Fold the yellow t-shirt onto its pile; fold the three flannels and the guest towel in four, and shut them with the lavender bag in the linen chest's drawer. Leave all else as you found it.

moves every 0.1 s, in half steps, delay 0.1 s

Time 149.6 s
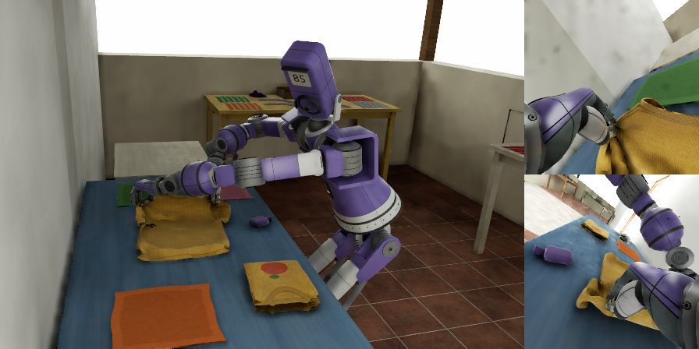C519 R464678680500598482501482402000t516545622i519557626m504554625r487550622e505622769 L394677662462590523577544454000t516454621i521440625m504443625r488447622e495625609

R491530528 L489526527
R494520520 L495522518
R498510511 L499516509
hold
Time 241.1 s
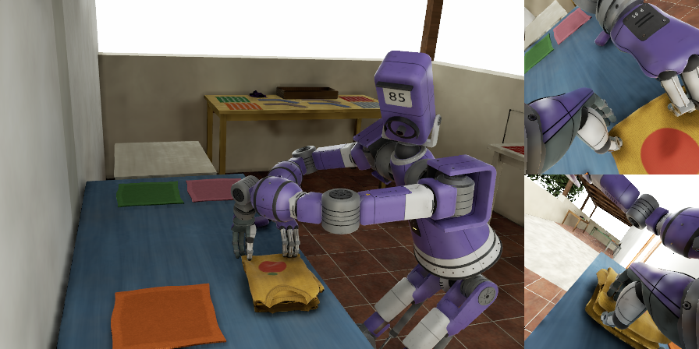C519 R529675577508594466520465408030t515524624i521569625m504569625r487570621e548630681 L495675570509594466521465409029t515476624i521431625m504431625r487430622e552617519

R491490525527506506500 L493490522524496507500
R493486522524508504500 L494488513521492504500
R492472519521510504500 L493474503520488506500
R491456518519514503500 L494458498520484506500e508488462
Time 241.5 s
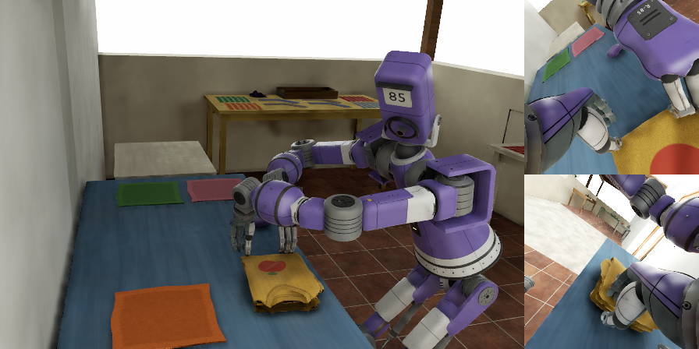C519 R527673583503599485516485403030t515524624i521570625m504569625r487570621e546624681 L494673575506598483527482405030t515476624i521431625m504431625r487430622e554619514

R490442515516518501500e493462503 L493444496517478507500
R490432515514520500500e493456500 L492434497516474506500
R489430512512522501500 L491432496513472506500
R489436509509522501500 L491434496510470507500
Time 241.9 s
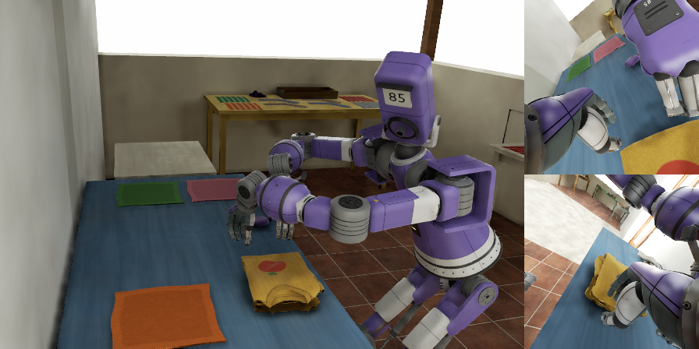C519 R525662586501600495505495400030t515524624i521570625m504569625r487570621e545618682 L492662574503600494541494409030t515476624i521431625m504431625r487430622e556615508

R490448508506522499500 L491444496507470504500
R489460505503522499500 L492452497503472502500
R488470504502520501500 L494460491500474500500
R487472501500520500500 L496464485500474500500
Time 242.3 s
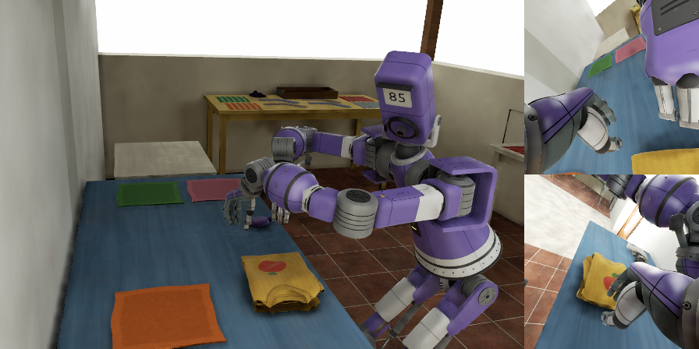C519 R522650588500600500487500401030t515524624i521570625m504569625r487570621e545612682 L490649574500600500561500421030t515476624i521431625m504431625r487430622e557608503

R487474501500520500500 L498466477500474500500
R486476500500520500500 L500466471500474500500
R484478499500520500500 L501466462500472500500e518468473
R483480501500520500500 L503470459500472500500
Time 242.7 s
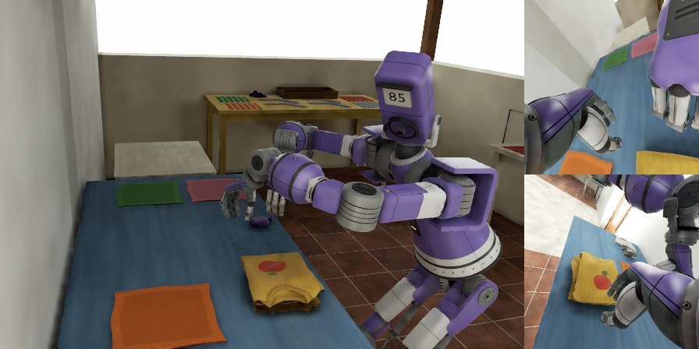C519 R519644588500600500472500404030t515524624i521570625m504569625r487570621e545610682 L490642569500600500575500434030t515476624i521431625m504431625r487430622e560602499

R481480499500522500500 L505470453500472500500
R481482497500522500500 L507472450500472500500
R481486497500522500500 L508474445500472500500
R478488497500522500500e494488494 L510478442498472499500
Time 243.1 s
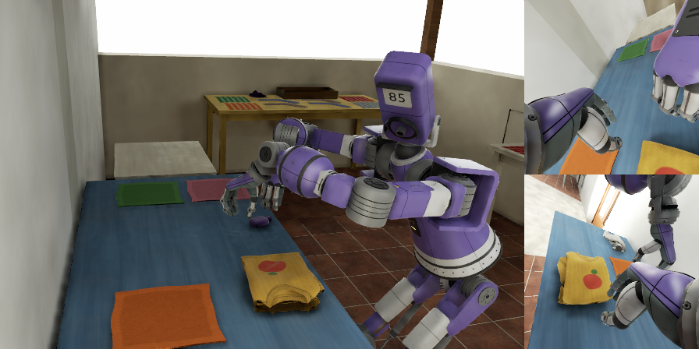C519 R516641588500600500459500409030t515524624i521570625m504569625r487570621e544608681 L491636560500600500586500449030t515476624i521431625m504431625r487430622e563598494

R481492497500520500500e494486491 L510482445499474497500
R482494495500516500500 L507486450500476500500
R486498496500514500500 L507490457500480500500
R489500498500510500500 L506496470500486500500
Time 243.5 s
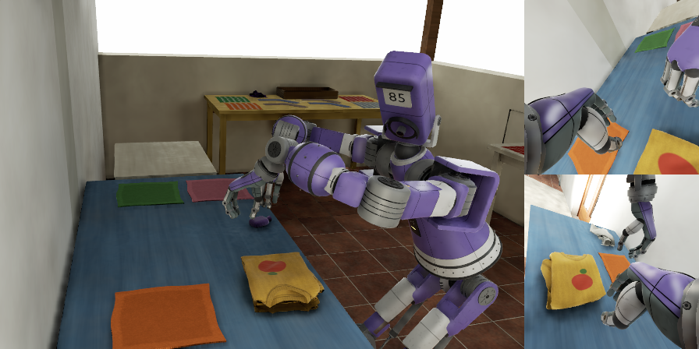C519 R511639587501600500445500416030t515524624i521570625m504569625r487570621e542606679 L493632547500600500595500469030t515476624i521431625m504431625r487430622e570595487

L503496485
R497500501502502501500
hold
hold
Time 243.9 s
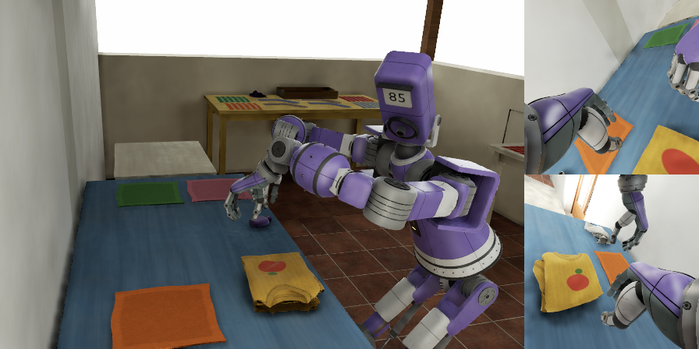C519 R510639587500600500442501418030t515524624i521570625m504569625r487570621e542606678 L493631544500600500596500473030t515476624i521431625m504431625r487430622e571595486

R512504493501504498500t500501500i500499500m500499500r500499500 L500500500
R524510485504508498500t500505500i499498500r500498500
R538516475506514494500t500502500i500499500m500498500 L501500498500498500500
R550520468507518493500t500505499i500498500r500497500
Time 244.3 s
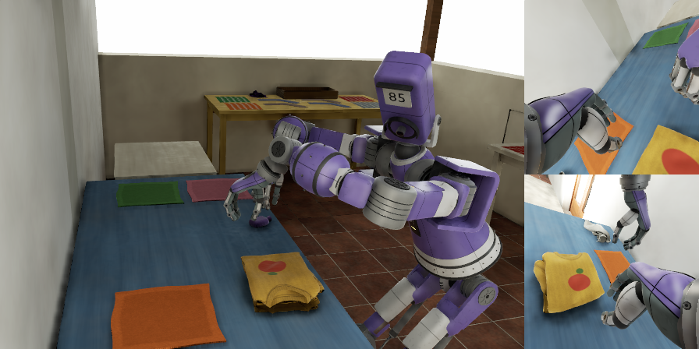C519 R513640586501600502440502420028t515526624i521569625m504569625r487569621e541606677 L493631544500600500596500473030t515476624i521431625m504431625r487430622e571595486

R559526462510522492500t501512497i500493499m500496499
R561530459510522492500t500503500i500496500m500496500r500496500
R560530456508522491500t500498501i499500500m500499500
R559532455507520493500t500502500i500498500m500498500r500496500e468496428
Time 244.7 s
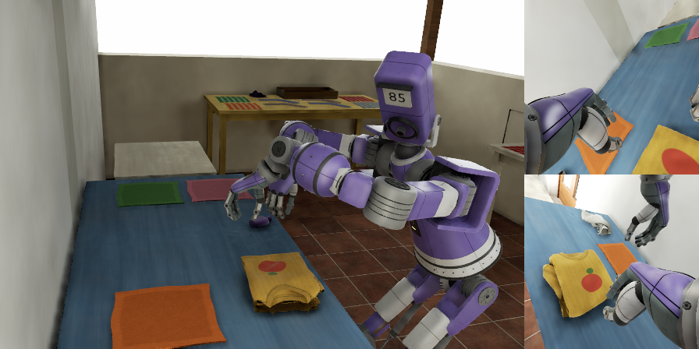C519 R524645578507599507429510430014t516535623i521563625m504565625r487566621e535605667 L493631544500600500597500474030t515476624i521431625m504431625r487430622e571595486

R555534453504518493500t500498501i500499501r500499500e472496426
R555534450503518495500t500501500i501500500m500499500r500498500e474506420
R553534449502516497500t500508498i500495499m500497500e478516413
R555536443500514500500t500499501i500499500m500500501e483514407
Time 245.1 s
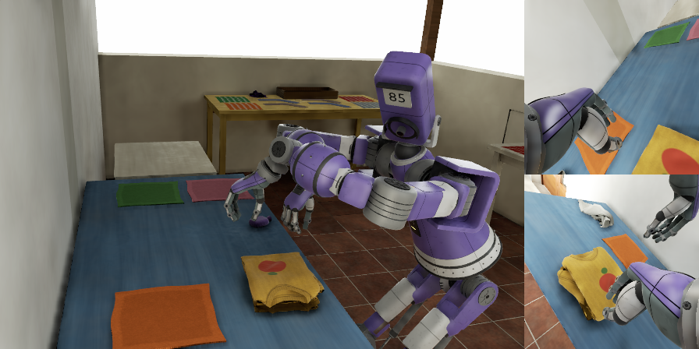C519 R538653567514599510420517443016t515532624i521563625m504563625r487562621e527606647 L493631544500600500597500474030t515476624i521431625m504431625r487430622e571595486

R554540437500514500500t501508498i499494499m500498500
R553540432498514499500t500496501i500500501m500499500
R553542432498512499500t500506498i500497499m500497499
R545542439500510500500t499495501i500502500m500499500
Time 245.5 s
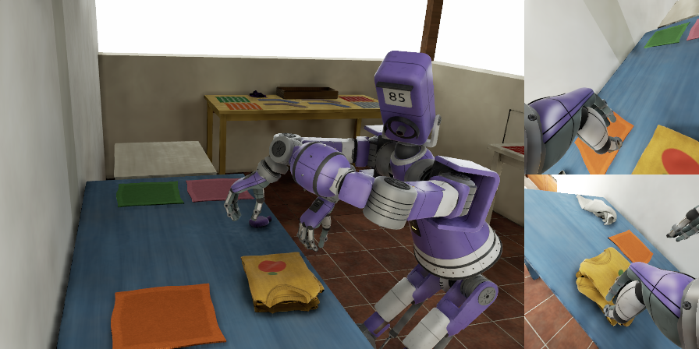C519 R549661553515599508414517451009t516536623i521559625m504561625r487561621e526611625 L493631544500600500597500474030t515476624i521431625m504431625r487430622e571595486

R537542452500506500500i500502500
R529542464500504500500i500502501 L499500502
R517544478t500498501e508522469
R511548488e506522484
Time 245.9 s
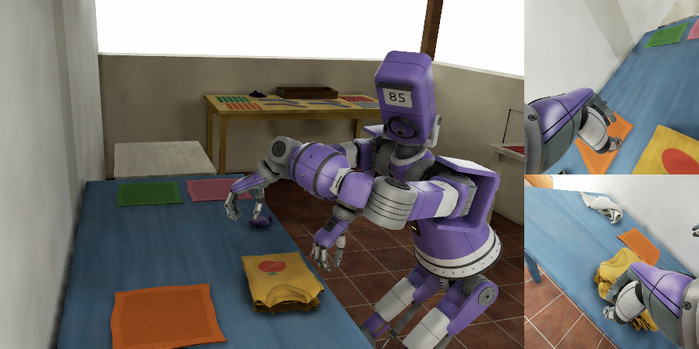C519 R556670544515598508412517455013t515533624i521561625m504560625r487561621e528617613 L493631544500600500597500474030t515476624i521431625m504431625r487430622e570595486

R504542493e504522493
R502534497e502516497
R497518498e502510501
R491506496e499504504
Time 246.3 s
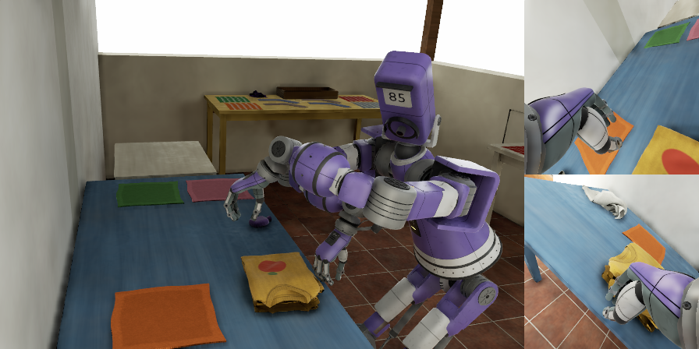C519 R557679543515598508412517455013t515533624i521561625m504561625r487561621e528621612 L493631544500600500597500474030t515476624i521431625m504431625r487430622e570595486

R482498495e497498508
R474500495e497494508
R471500493
R472500491
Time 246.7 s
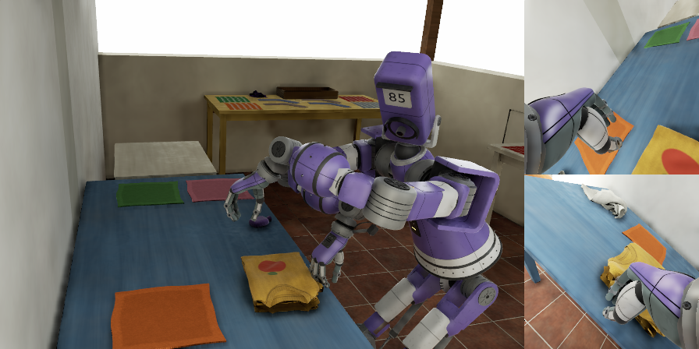C519 R553679541515599508412517455013t515533624i521561625m504560625r487561621e528620613 L493631544500600500597500474030t515476624i521431625m504431625r487430622e570595486

R476500493
R482500495
R494498498m500502501
R508494503
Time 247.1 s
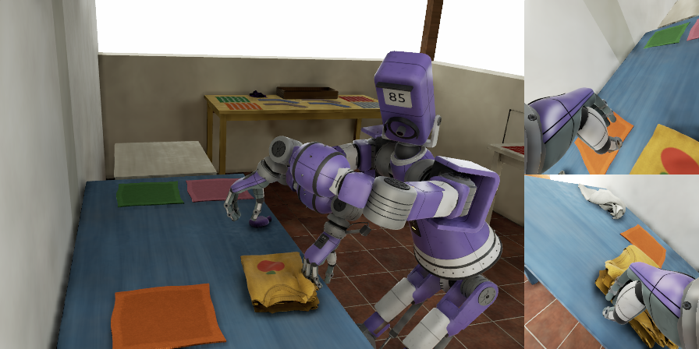C519 R549678540515599508412517455012t515533624i521561625m504559625r487561621e528619614 L493631544500600500597500474030t515476624i521431625m504431625r487430622e571595486

R518486505
R523480506
R513476506
R502472508500498500500m500499500
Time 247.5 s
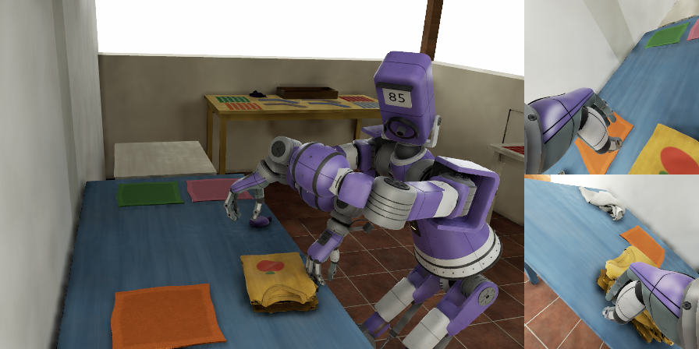C519 R552675541515599508412517455013t515533624i521561625m504562626r487561621e528618614 L493631544500600500597500474030t515476624i521431625m504431625r487430622e570595486

R489466517499496502500
R482462524498494503500
R472456532498492503500e489468553 L500500500
R462448539498488503500e491460564
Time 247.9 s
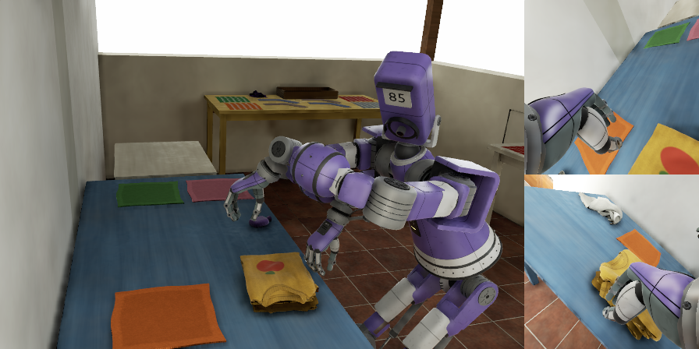C519 R550668545513599507414515452013t515533624i521561625m504561626r487561621e526613621 L493631544500600500597500474030t515476624i521431625m504431625r487430622e571595486

R453442548498486503500e493460582
R445438554498484503500e499464595
R443440553497484505500e507470591
R442442551497484505500e511472592
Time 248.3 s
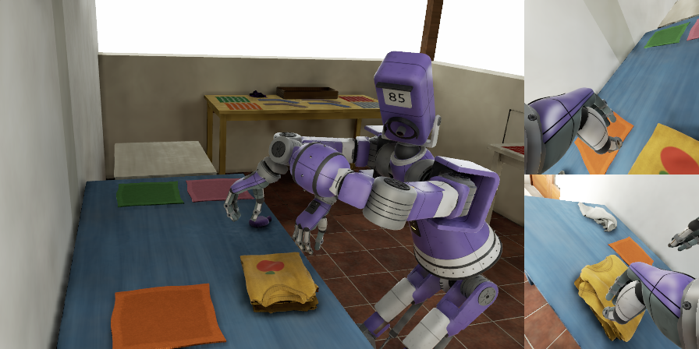C519 R539655555510599506419512443013t515533624i521561625m504561626r487561621e526605639 L493631544500600500597500474030t515476624i521431625m504431625r487430622e571595486

R451452542498488503500
R462464532498492503500
R480482516
R492494504500498500500
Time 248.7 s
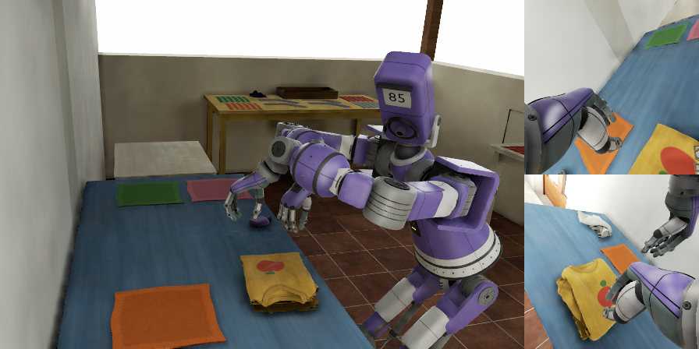C519 R530646563506600505423508436013t515533624i521561625m504561626r487561621e528602651 L493631544500600500597500474030t515476624i521431625m504431625r487430622e571595486

hold
R500500500
B501501500
B507504500
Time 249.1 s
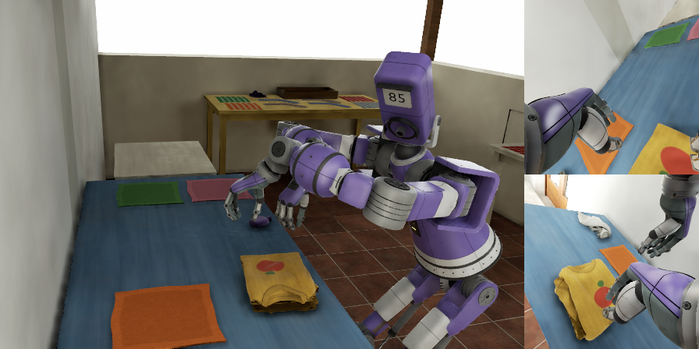C519 R529646564507600505424508436013t515533624i521561625m504561626r487561621e528602651 L493631544500600500597500474030t515476624i521431625m504431625r487430622e571595486

B518510500
B531517501
B542524501
B549528501
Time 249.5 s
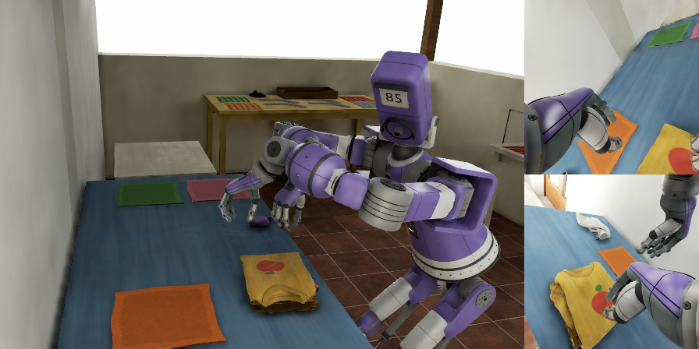C519 R522646557506600505424508436013t515533624i521561625m504561626r487561621e519602642 L486631537500600500597500474030t515476624i521431625m504431625r487430622e561595477

B553530500
B554530501
B549527501
B543524501
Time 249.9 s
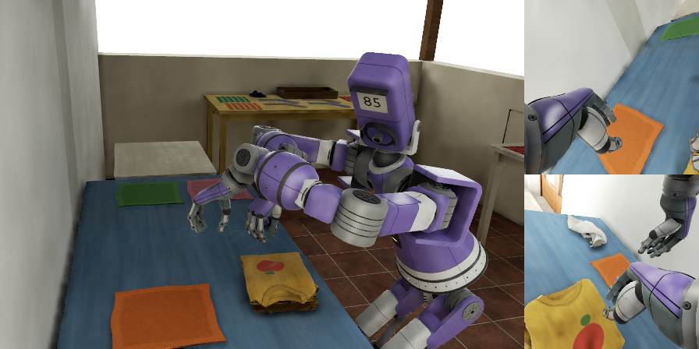C519 R506646540507600505424508436013t515533624i521561625m504561626r487561621e505602628 L470631520500600500597500474030t515476624i521431625m504431625r487430622e547595463

B533518500
B520511500
hold
hold
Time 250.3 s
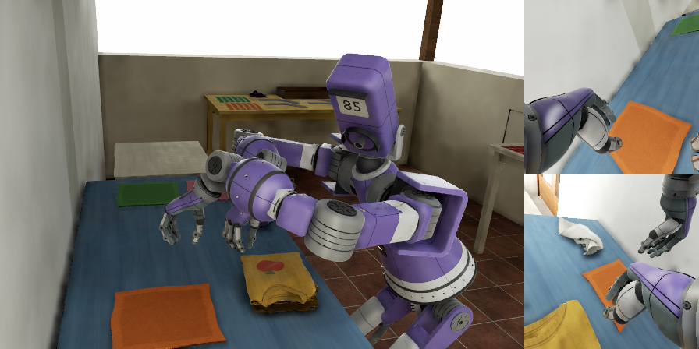C519 R493646528507600505424509436013t515533624i521561625m504561626r487561621e492602616 L457632508500600501597500475030t515476624i521431625m504431625r487430622e535595451

hold
hold
hold
hold
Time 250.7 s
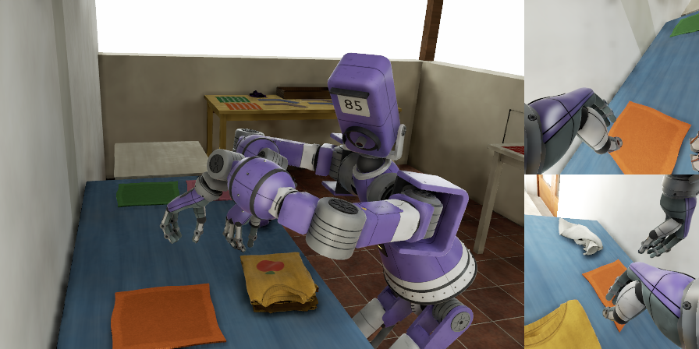C519 R494646529507600505424508436013t515533624i521561625m504561626r487561621e493602616 L458631509500600500597500474030t515476624i521431625m504431625r487430622e535595451

hold
R497500501 L500500500
R483500501499504502500t500494500i500506500m500506500r500506500 L493504493500496500500
R467500502499506502500t500492500i500509500m500509500r500509500 L487508487500494500500
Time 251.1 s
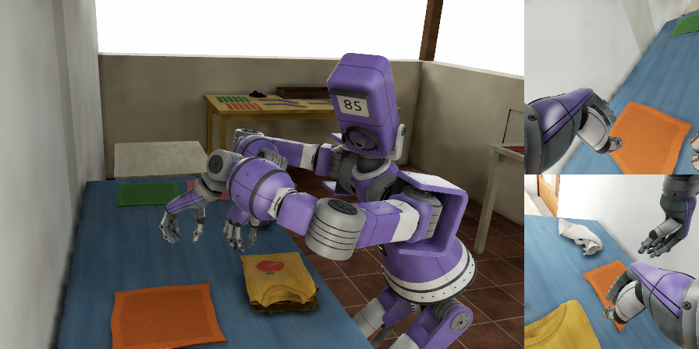C519 R494646529507600505424508436013t515533624i521561625m504561626r487561621e492602616 L458631509500600500597500474030t515476624i521431625m504431625r487430622e535595451

R447502503499510502500 L480512480500490500500
R430504504498514503500t500496500i500504500 L474516473499486502500
R419508506497516505500 L468522469499484502500
R415510506497516505500e501506506 L467526466501484503500
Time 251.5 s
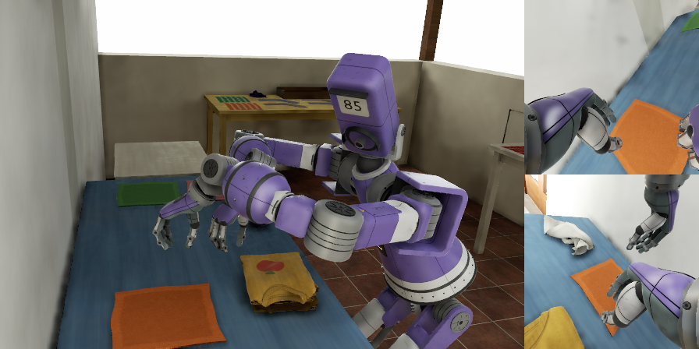C519 R481647529505600503418506442029t515525624i521569625m504569626r487570621e493605618 L453634504499600500599501483030t515476624i521431625m504431625r487430622e534597452

R412512506497516505500 L467530466502484501500
R416514504497514505500 L466532468499484502500
R418518503498514506500 L467536471499484502500
R418520503498514506500 L468538472499486502500
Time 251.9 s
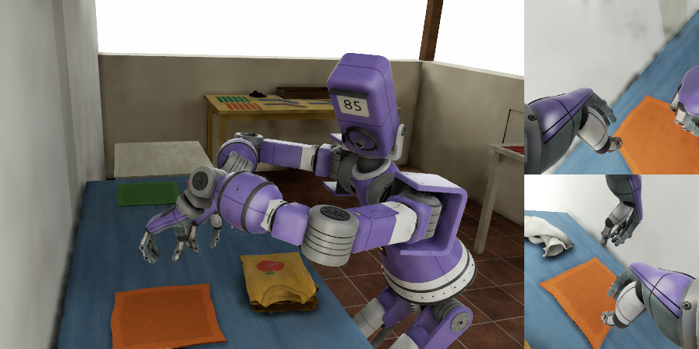C519 R463649530502600501412502452030t515525624i521569625m504570626r487570621e492607617 L446641497499600500600501495030t515476624i521431625m504431625r487430622e532601453

R424522502498514506500e495508482 L471538471501486503500
R427524502498514503500 L473540472499486502500e492516509
R430524501498512503500 L473542475499486502500e489512512
R434526502498510503500 L473544480499488502500
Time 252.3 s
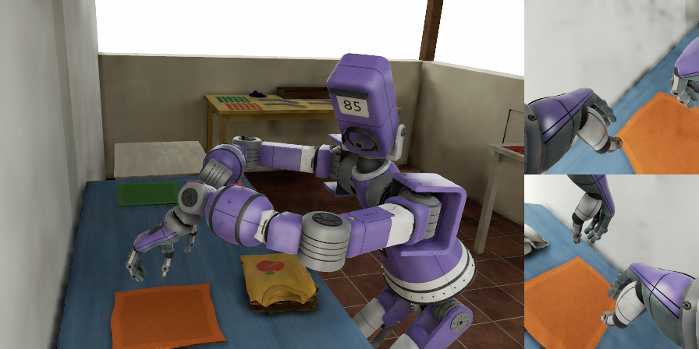C519 R448654531500600500408500460030t515524624i521569625m504570626r487570621e492608614 L440648491498600500600502504030t515476624i521431625m504431625r487430622e531604455

R436530503499510504500 L474548478499488502500
R437532501499508504500 L474546481501490503500
R440532501499508504500 L476546482501490503500
R442532500498508503500 L478550483500490500500
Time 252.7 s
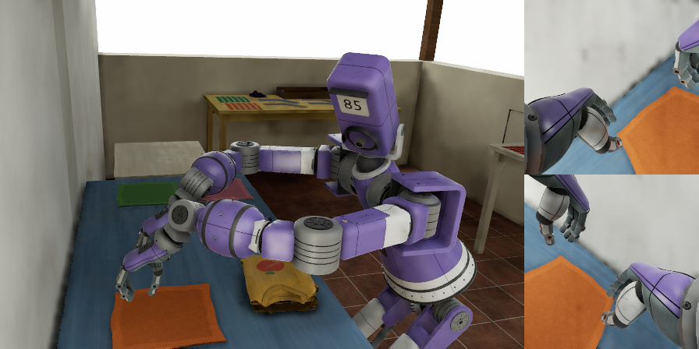C519 R433660531498600499406497467030t515524624i521569625m504570626r487570621e490613607 L434659487497600500599503513030t515476624i521431625m504431625r487430622e528610459

R448538499499506502500 L478552483500490500500
R450546500499506502500 L478556486499490502500
R453556498501506503500 L480560487499492502500
R456562497501506503500 L482564488499494502500
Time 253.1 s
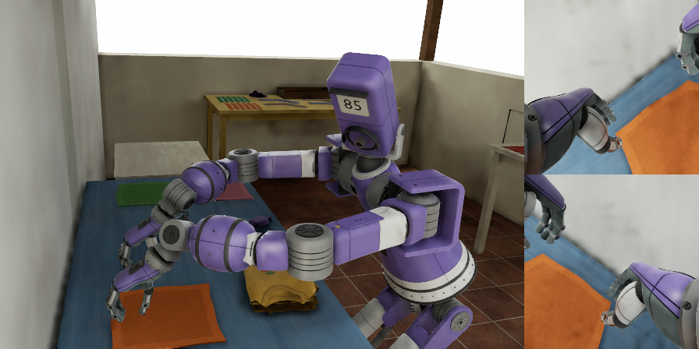C519 R421669532497600499404497472030t515524624i521569625m504570626r487570621e490618600 L429670483497600499598503520030t515476624i521431625m504431625r487430622e525616464

R461566498 L483564489499494502500e487528527
R465564498499502502500e504526457 L486558493499494502500
R474550499499502502500 L489544495
R484534499 L493532496502496501500
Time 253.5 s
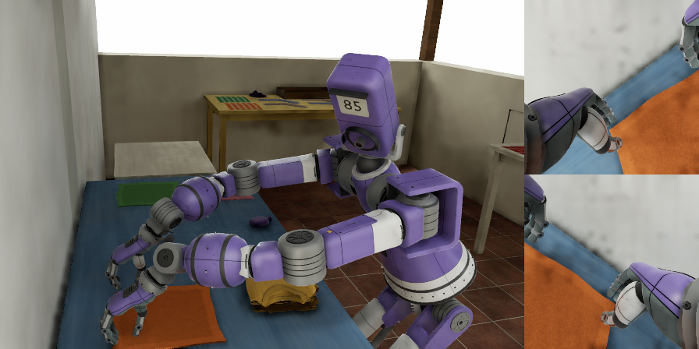C519 R413683531496600499404496474030t515524624i521569625m504570626r487570621e491624591 L426683481496600499597504524030t515476624i521431625m504431625r487430622e523622469

R493520500 L497520498500498500500
hold
hold
R500500500
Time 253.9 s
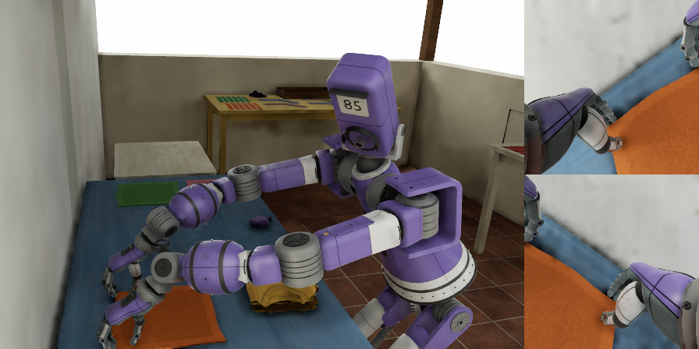C519 R412686531496600499403495474030t515524624i521569625m504570626r487570621e491625589 L425686481496600499597504525030t515476624i521431625m504431625r487430622e522623471

hold
hold
R500504500 L500504500
R500506500 L500506500
R500508500 L500508500
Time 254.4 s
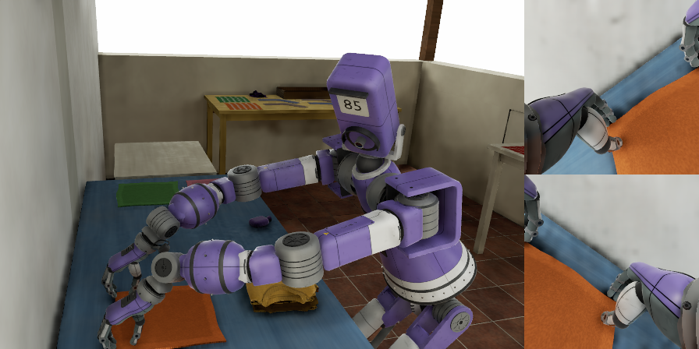C519 R412686531496600499403495474030t515524624i521569625m504570626r487570621e492625589 L425687481496600499597504525030t515476624i521431625m504431625r487430622e522623471

R500508500 L500508500
R500508500 L500510500
R500510500 L500510500
L498510499
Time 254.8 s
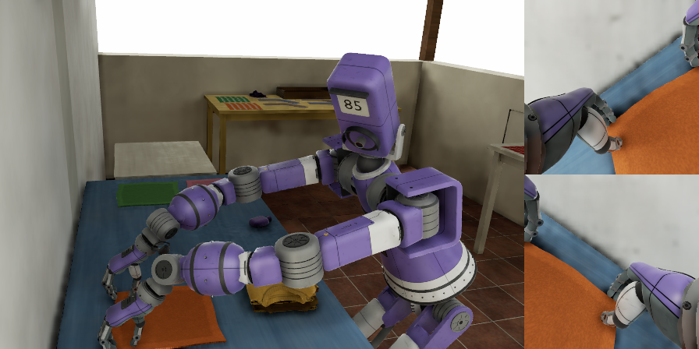C519 R412687531495600499403495474030t515525624i521569625m504570626r487570621e492626588 L425687481496600499597504525029t515475624i521431625m504431625r487430622e522624472

L498510499
R498510499
Rt500502500i500497500m500497499r500498500 Lt501498500i500502500m500502500r500503500
R500510500t501506499i500497499r500494500 L500510500t501494499r500506500
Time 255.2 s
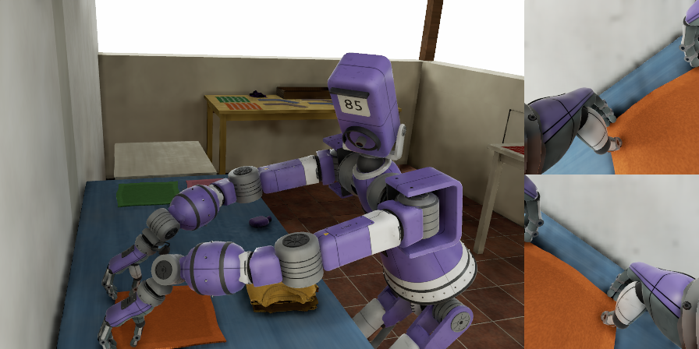C519 R412687531496600499403495474030t515525624i521569625m504570626r487570621e492626588 L425687481496600499597504525029t514475624i521431625m504431625r487430622e522624472

Rt501513498i500494499m500496499r500494500 Lt502487498i500506499m500503499r500506500
R502510501t502518496i500492498m500496499 L501510498t502482495i500509497m500505498
Rt502515496r500498500 L501508498t502485496i500508498r500503500
Rt501510497i500494499m500496500r500497500 L503508499i500506498m500504499
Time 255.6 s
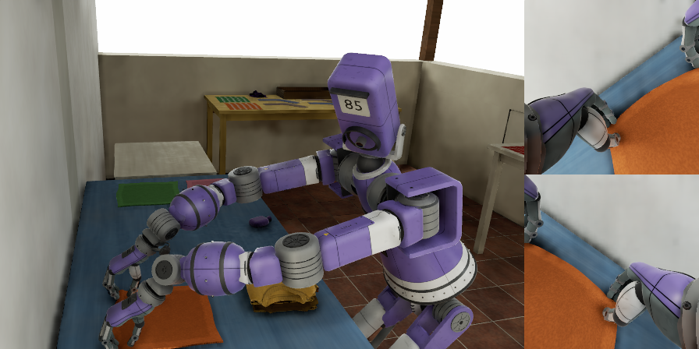C519 R412688531496600499403495474011t516538622i521562624m504565624r487564621e492626589 L425688481496600499597504525011t516462621i521438624m504435624r487436622e523624471

R502506501t500505498i500495499r500497500 Li500503500r500502500
R503508502t500505499m500497500r500497500 L503508499t500497500i500504500m500503500r500502500
R503508502t500506499i500495499m500497500r500497500 L503508499m500503500r500502500
R503510502m500497499 L504510501t500496499i500505499m500503500r500502500
